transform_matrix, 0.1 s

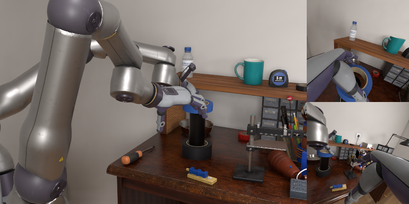R 458 -180 258, 46 26 -85, 87 -33 37, 106, tips 16 -12 136, 28 115 137, 5 116 138, -18 116 134. L 752 24 214, 68 -28 -67, -45 -89 -9, 106, tips 10 16 134, 30 -125 133, 5 -105 141, -17 -106 136. Camera -296 -995 617, 61 75 -27, 78 -63 0
right matrix: 0.182 0.870 0.459 0.458 0.908 -0.327 0.261 -0.180 0.377 0.369 -0.850 0.258; gripper: 0.106; thumb: 0.016 -0.012 0.136; index: 0.028 0.115 0.137; middle: 0.005 0.116 0.138; ring: -0.018 0.116 0.134
left matrix: 0.574 -0.449 0.684 0.752 -0.360 -0.889 -0.281 0.024 0.735 -0.085 -0.673 0.214; gripper: 0.106; thumb: 0.010 0.016 0.134; index: 0.030 -0.125 0.133; middle: 0.005 -0.105 0.141; ring: -0.017 -0.106 0.136

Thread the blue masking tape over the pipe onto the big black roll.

right matrix: 0.182 0.870 0.458 0.458 0.908 -0.327 0.261 -0.180 0.377 0.369 -0.850 0.258
left matrix: 0.575 -0.449 0.684 0.754 -0.359 -0.890 -0.281 0.027 0.735 -0.084 -0.673 0.192; gripper: 0.100; thumb: 0.006 -0.006 0.138; index: 0.029 -0.125 0.133; middle: 0.005 -0.092 0.140; ring: -0.016 -0.093 0.137
